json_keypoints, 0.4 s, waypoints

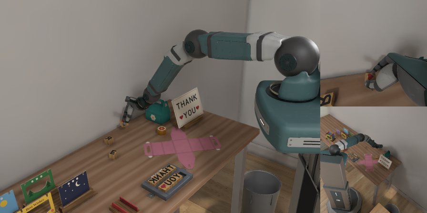R 657 -444 56, 48 15 -86, 30 -96 0, 14, tips 16 26 125, 16 66 126, 7 43 69. Base. Camera 347 900 811, 9 -89 -45, -100 -9 -3
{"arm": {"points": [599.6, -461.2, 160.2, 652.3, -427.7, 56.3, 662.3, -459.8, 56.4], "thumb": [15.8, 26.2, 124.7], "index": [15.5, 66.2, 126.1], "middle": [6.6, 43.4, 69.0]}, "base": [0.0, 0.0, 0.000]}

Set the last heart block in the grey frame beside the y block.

{"arm": {"points": [531.3, -346.8, 182.9, 583.2, -315.3, 78.9, 590.5, -333.9, 78.9], "thumb": [15.7, 31.7, 123.7], "index": [16.1, 60.8, 125.1], "middle": [6.5, 43.4, 69.3]}}
